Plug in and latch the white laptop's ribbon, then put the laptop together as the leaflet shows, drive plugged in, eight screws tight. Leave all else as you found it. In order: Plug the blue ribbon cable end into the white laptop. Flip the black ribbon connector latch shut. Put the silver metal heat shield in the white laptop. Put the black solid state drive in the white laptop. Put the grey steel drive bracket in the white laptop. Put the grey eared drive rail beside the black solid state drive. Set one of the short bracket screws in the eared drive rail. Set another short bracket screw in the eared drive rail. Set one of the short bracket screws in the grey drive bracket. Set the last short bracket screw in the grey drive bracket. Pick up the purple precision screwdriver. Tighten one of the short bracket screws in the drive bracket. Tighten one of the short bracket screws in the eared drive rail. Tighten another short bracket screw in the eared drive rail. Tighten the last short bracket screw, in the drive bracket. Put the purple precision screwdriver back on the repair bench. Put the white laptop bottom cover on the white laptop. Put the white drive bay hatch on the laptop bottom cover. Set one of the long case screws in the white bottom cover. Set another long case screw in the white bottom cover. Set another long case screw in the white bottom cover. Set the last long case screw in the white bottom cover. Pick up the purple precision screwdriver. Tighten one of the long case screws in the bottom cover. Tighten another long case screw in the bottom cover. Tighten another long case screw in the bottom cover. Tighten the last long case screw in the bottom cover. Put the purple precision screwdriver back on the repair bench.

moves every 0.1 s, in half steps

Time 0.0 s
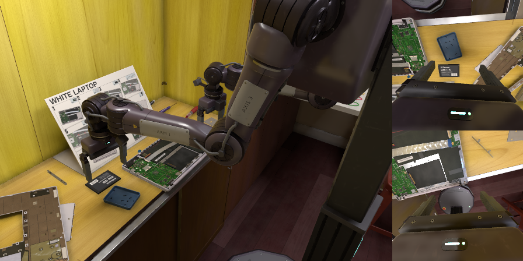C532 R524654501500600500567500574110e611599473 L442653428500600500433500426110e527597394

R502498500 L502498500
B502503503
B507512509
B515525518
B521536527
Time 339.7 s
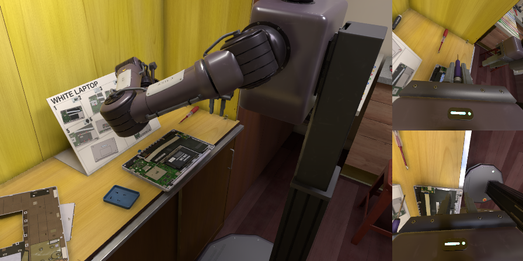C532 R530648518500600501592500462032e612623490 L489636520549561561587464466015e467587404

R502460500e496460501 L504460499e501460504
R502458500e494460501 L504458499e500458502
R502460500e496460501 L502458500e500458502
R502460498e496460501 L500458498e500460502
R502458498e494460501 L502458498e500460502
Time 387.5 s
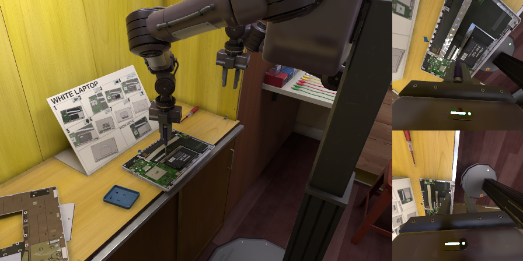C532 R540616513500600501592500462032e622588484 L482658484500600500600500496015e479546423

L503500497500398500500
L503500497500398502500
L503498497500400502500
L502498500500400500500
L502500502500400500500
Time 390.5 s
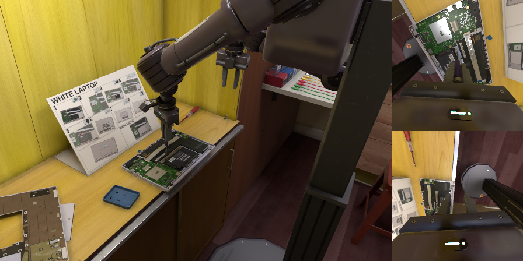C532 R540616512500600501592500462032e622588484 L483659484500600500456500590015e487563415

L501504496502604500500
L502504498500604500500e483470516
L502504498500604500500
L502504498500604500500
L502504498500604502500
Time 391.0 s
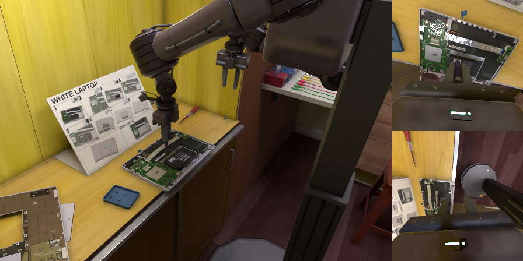C532 R540616512500600501592500462032e622588484 L482659484500600499539500592015e482556418

L501504496502604500500
L499504496502604500500
L500504498500604500500
L500504498500604500500
L500504498500604500500
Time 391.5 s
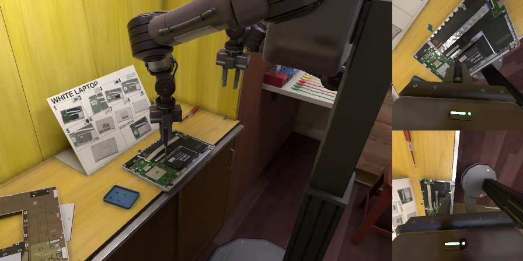C532 R540616512500600501592500462032e622588484 L482659484500600499599500511015e480549423

L500504498502604500500
L500504498502604500500
L502504498502604502500
L502504500500604502500
L500504500500604500500e505480522
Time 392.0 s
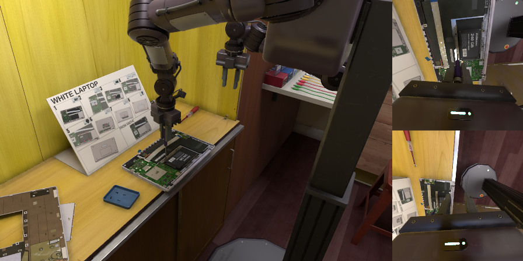C532 R540616512500600501592500462032e622588484 L482659484500600499566500425015e479541428

L500502500500598500500
L500498498502562500500
L502494498500516500500
L499494496500462500500
L501496496500420500500
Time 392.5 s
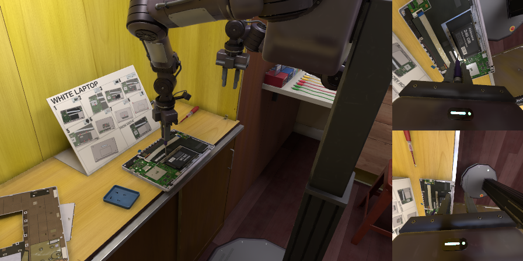C532 R540616513500600501592500462032e622587484 L482658484500600500547500412015e479538429

L501498494500404500500
L501498496500400500500
L503498497500400500500
L503500497500400500500
L502500498500398502500
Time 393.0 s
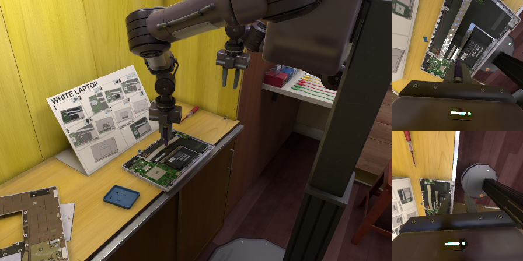C532 R540616513500600501592500462032e622587484 L482658484500600500600500496015e479546423

L502500498500398502500
L504498499500400500500
L504498499500400500500
L504500499500398500500
L504500499500400500500
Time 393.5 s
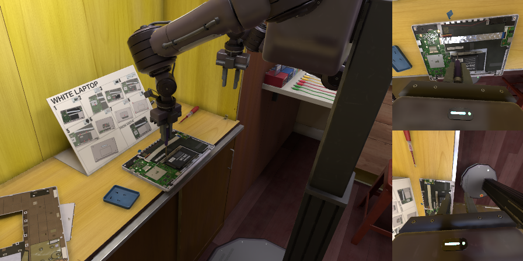C532 R540616513500600501592500462032e622587484 L483658484500600500568500573015e481554418

L502500500500400500500
L502500500500400500500
L502498500500400500500e511520494
L502498500500398502500
L502498500500398500500
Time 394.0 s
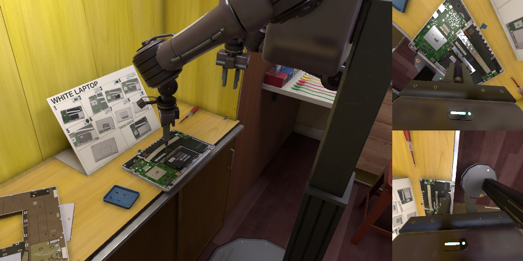C532 R540616513500600501592500462032e622588484 L483659484500600500470500595015e485561415

L502500500500400500500
L500500500500400500500
L500498500500400500500
L500498500500398500500
L502500500500398500500
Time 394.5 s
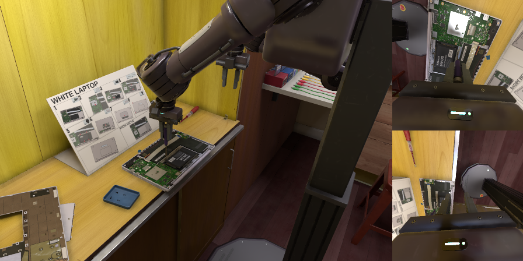C532 R540616513500600501592500462032e622588484 L482659484500600500405500530015e490567413

L502500500500400500500
L500500500500408500500
L500502500500442500500
L502504498500480502500
hold
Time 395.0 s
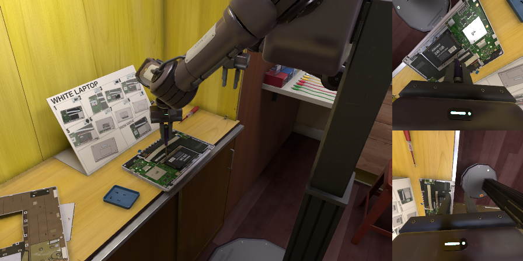C532 R540616512500600501592500462032e622588484 L482659485500600500403500476015e494572412

L502504498500500500500
hold
hold
L502504498500544500500
L502504498500586500500
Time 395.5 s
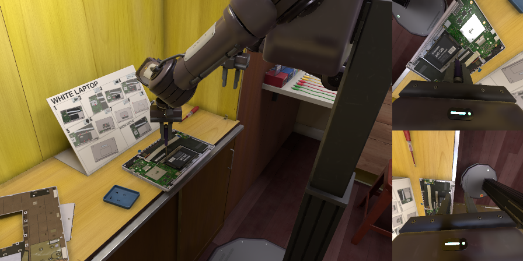C532 R540616512500600501592500462032e622588484 L482659485500600500400500497015e493571412

L502504498500602500500
L503504497500604500500
L501504496500604502500e475472507
L501504496502604502500
L501504496502604500500
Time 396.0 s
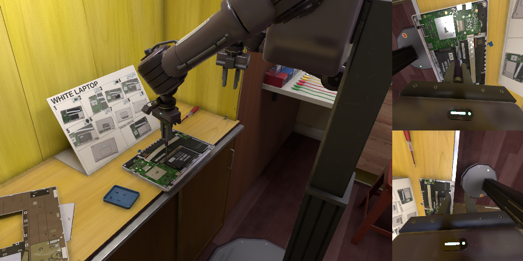C532 R540616512500600501592500462032e622588484 L483659484500600500440500580015e487564414

L502504498500604500500
L502504498500604502500
L502504498500604502500
L500504498500604500500
L500504498502604500500
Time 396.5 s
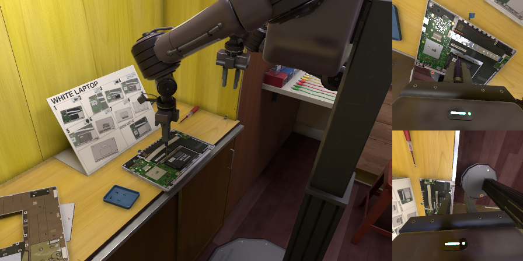C532 R540616512500600501592500462032e622588484 L483659484500600499521501598015e483557418

L499504496502604500500
L499504496502604502500
L500504498500604502500
L500504498500604500500
L500504498500604500500
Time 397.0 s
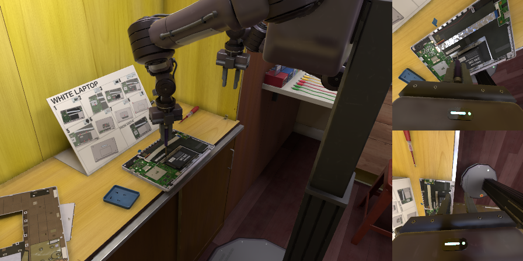C532 R540616512500600501592500462032e622588484 L482659484500600499592500539015e480550422

L500504498502604500500
L500504498502604500500
L499504496500604500500
L502504498500604502500
L502504498500604502500
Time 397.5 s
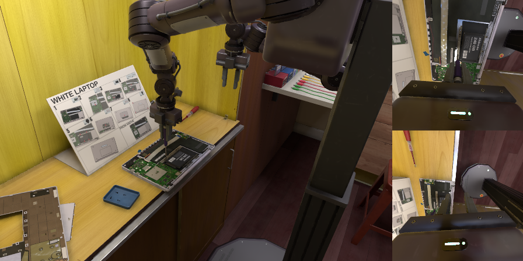C532 R540616512500600501592500462032e622588484 L482659484500600500579500439015e479543427

L500504498500604500500
L499502496500598500500
L499498496500562500500
L499494496500516500500
L501494494500462500500
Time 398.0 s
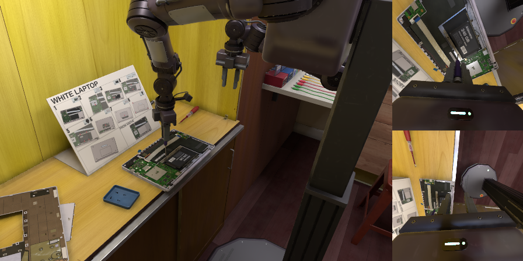C532 R540616513500600501592500462032e622588484 L482659484500600500541500409015e479537431

L501496494500420500500
L503498495500404500500
L501498496500400500500
L502500498500398500500
L502500498500400500500
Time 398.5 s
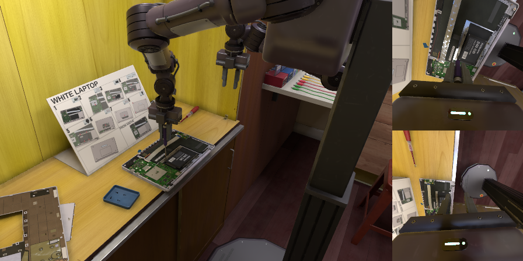C532 R540616513500600501592500462032e622588484 L482659484500600500597500477015e478544425

L503500497500400500500
L503500497500398500500
L504498499500400500500
L504498499500400502500e508522490
L504500499500398502500
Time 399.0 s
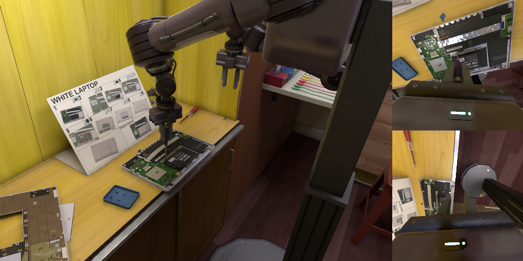C532 R540616512500600501592500462032e622588484 L482659484500600500575500566015e480551420

L504500499500400500500
L502500500500400500500
L502498500500400500500
L502498500500398500500
L502498500500398500500
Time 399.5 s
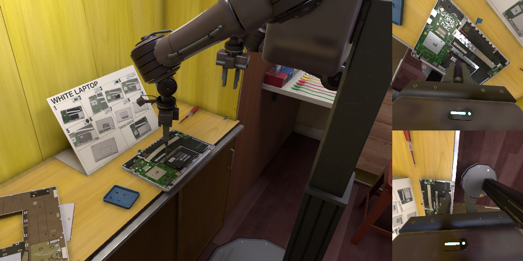C532 R540616513500600501592500462032e622588484 L483659484500600500489500599015e483559416

L502500500500400500500
L502500500500400500500
L500500500500400502500
L500498500500400502500
L502498500500398500500
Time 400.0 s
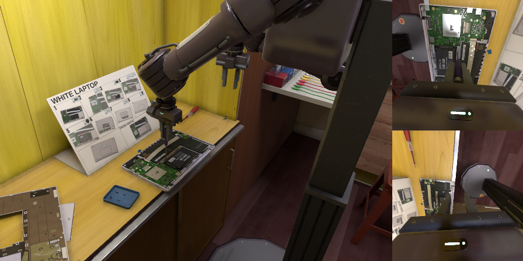C532 R540616513500600501592500462032e622588484 L482659484500600500412500548015e488566413

L502500500500398500500
L500500500500400500500
L500498500500406500500
L500502500500442500500
L502506498500480500500
